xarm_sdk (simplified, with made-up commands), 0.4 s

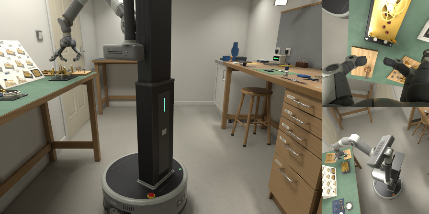R 677 54 996, 1 0 -100, 67 74 1, 42, tips 0 -34 158, 30 125 157, 0 31 160, -30 125 157. Base. Camera -832 959 1130, 56 -77 -30, -81 -59 0
arm.set_servo_cartesian([676.7, 54.1, 996.4, 179.5, 0.3, 137.7])
arm.set_gripper_position(232)
arm.move_thumb(0.0, -33.9, 157.7)
arm.move_index(30.3, 125.0, 156.5)
arm.move_middle(0.0, 31.0, 159.7)
arm.move_ring(-30.3, 125.0, 156.5)
base.move(0.0, 0.0, 0.0)

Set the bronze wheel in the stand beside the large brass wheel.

arm.set_servo_cartesian([730.1, -29.4, 975.0, 179.6, 0.1, 156.7])
arm.set_gripper_position(230)
arm.move_thumb(0.0, -33.9, 157.8)
arm.move_index(30.3, 124.1, 156.8)
arm.move_middle(0.0, 31.1, 159.6)
arm.move_ring(-30.3, 124.1, 156.8)
